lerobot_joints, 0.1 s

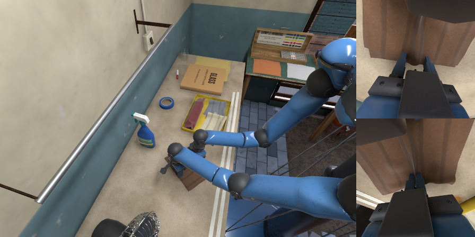R joints -15 12 88 2 -97 -31, 507 -91 855, 5 5 -100, 72 -69 0, 8. L joints -22 35 53 2 -89 -111, 589 3 858, -3 -3 -100, -73 68 0, 47. Torso joints 742. Base. Camera 453 464 1845, 18 -64 -75, -97 -26 -1
{"right_j1.pos": -15.4, "right_j2.pos": 12.2, "right_j3.pos": 87.9, "right_j4.pos": 1.9, "right_j5.pos": -96.6, "right_j6.pos": -30.7, "right_grip.pos": 8, "left_j1.pos": -21.7, "left_j2.pos": 35.2, "left_j3.pos": 52.5, "left_j4.pos": 2.2, "left_j5.pos": -88.5, "left_j6.pos": -111.4, "left_grip.pos": 50, "t1.pos": 741.7, "forward.pos": 0.0, "left.pos": 0.0, "turn_left.pos": 0.0}

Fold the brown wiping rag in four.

{"right_j1.pos": -15.3, "right_j2.pos": 12.1, "right_j3.pos": 87.2, "right_j4.pos": 1.9, "right_j5.pos": -96.0, "right_j6.pos": -30.8, "right_grip.pos": 7, "left_j1.pos": -22.0, "left_j2.pos": 36.6, "left_j3.pos": 50.0, "left_j4.pos": 2.3, "left_j5.pos": -87.5, "left_j6.pos": -111.2, "left_grip.pos": 51, "t1.pos": 741.5, "forward.pos": 0.2, "left.pos": 0.0, "turn_left.pos": 0.0}
